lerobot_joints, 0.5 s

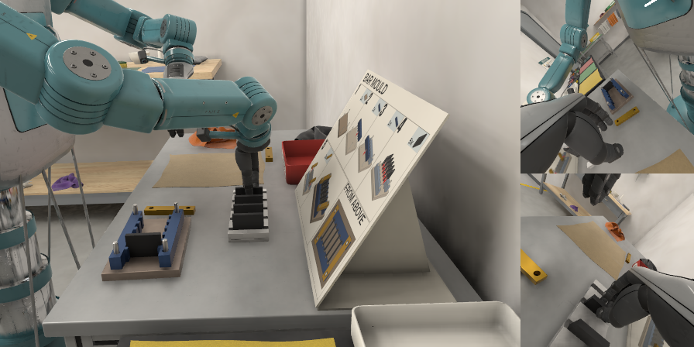R joints 57 4 -65 52 79 -58 -58, 501 34 44, 0 0 -100, 2 100 0, 3, tips 15 39 124, 21 56 126, 4 56 125. L joints 50 56 -65 123 80 -58 -27, 345 135 151, 0 -1 -100, -10 100 -1, 36, tips 15 -21 124, 21 -72 125, 4 -73 125. Torso joints 373. Base. Camera 527 -821 383, 0 94 -34, 100 -1 -3
{"right_j1.pos": 57.2, "right_j2.pos": 4.3, "right_j3.pos": -65.1, "right_j4.pos": 51.6, "right_j5.pos": 79.2, "right_j6.pos": -58.4, "right_j7.pos": -57.6, "right_grip.pos": 3, "right_thumb_x.pos": 15.2, "right_thumb_y.pos": 38.5, "right_thumb_z.pos": 124.0, "right_index_x.pos": 20.7, "right_index_y.pos": 56.1, "right_index_z.pos": 125.6, "right_middle_x.pos": 4.0, "right_middle_y.pos": 56.5, "right_middle_z.pos": 125.5, "left_j1.pos": 50.3, "left_j2.pos": 55.6, "left_j3.pos": -64.5, "left_j4.pos": 123.1, "left_j5.pos": 79.7, "left_j6.pos": -58.1, "left_j7.pos": -27.4, "left_grip.pos": 38, "left_thumb_x.pos": 15.2, "left_thumb_y.pos": -21.3, "left_thumb_z.pos": 124.3, "left_index_x.pos": 21.1, "left_index_y.pos": -72.2, "left_index_z.pos": 124.9, "left_middle_x.pos": 4.0, "left_middle_y.pos": -72.6, "left_middle_z.pos": 125.4, "t1.pos": 372.7, "forward.pos": 0.0, "left.pos": 0.0, "turn_left.pos": 0.0}

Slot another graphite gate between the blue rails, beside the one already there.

{"right_j1.pos": 57.4, "right_j2.pos": 4.6, "right_j3.pos": -65.1, "right_j4.pos": 52.6, "right_j5.pos": 79.0, "right_j6.pos": -58.7, "right_j7.pos": -56.7, "right_grip.pos": 0, "right_thumb_x.pos": 17.2, "right_thumb_y.pos": 55.4, "right_thumb_z.pos": 117.8, "right_index_x.pos": 19.8, "right_index_y.pos": 44.2, "right_index_z.pos": 120.5, "right_middle_x.pos": 4.3, "right_middle_y.pos": 50.6, "right_middle_z.pos": 122.4, "left_j1.pos": 50.3, "left_j2.pos": 55.6, "left_j3.pos": -64.5, "left_j4.pos": 123.1, "left_j5.pos": 79.7, "left_j6.pos": -58.2, "left_j7.pos": -27.4, "left_grip.pos": 38, "left_thumb_x.pos": 15.3, "left_thumb_y.pos": -21.3, "left_thumb_z.pos": 124.2, "left_index_x.pos": 21.1, "left_index_y.pos": -72.1, "left_index_z.pos": 124.9, "left_middle_x.pos": 4.1, "left_middle_y.pos": -71.9, "left_middle_z.pos": 125.7, "t1.pos": 372.7, "forward.pos": 0.0, "left.pos": 0.0, "turn_left.pos": 0.0}
